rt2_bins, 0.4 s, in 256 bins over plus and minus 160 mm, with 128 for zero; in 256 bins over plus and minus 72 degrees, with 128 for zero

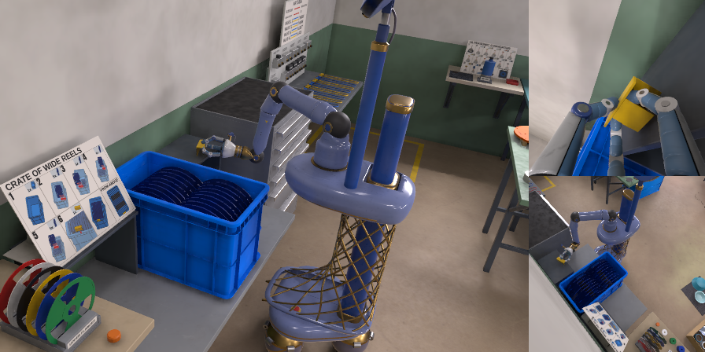R 663 -30 356, 93 34 15, 12 10 -99, 20, tips 0 -5 146, 21 10 146, -23 12 145. Base. Camera -246 1785 1293, 28 -84 -47, -93 -36 10

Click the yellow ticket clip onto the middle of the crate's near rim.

0 128 128 123 128 128 128 245 128 128 128 128 128 128 128 128 128 128 128 128
